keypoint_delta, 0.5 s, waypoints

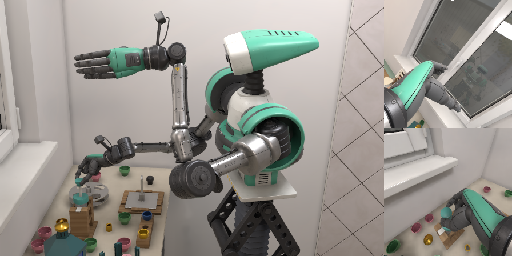R -385 881 1617, -56 76 -35, -54 -1 84, 19, tips 15 23 124, 15 70 125, 6 45 63, -10 42 56, -22 42 51. L -250 343 1303, -83 23 51, 54 11 83, 96, tips 15 12 123, 21 -106 124, 4 -106 125, -13 -107 122, -28 -104 102. Base. Camera 1108, 1 38 92, 100 -3 0

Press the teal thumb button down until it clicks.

R499485503503500494497500504t500496500i500505500m500498506r500499503l500499504 L500500500 B500500500
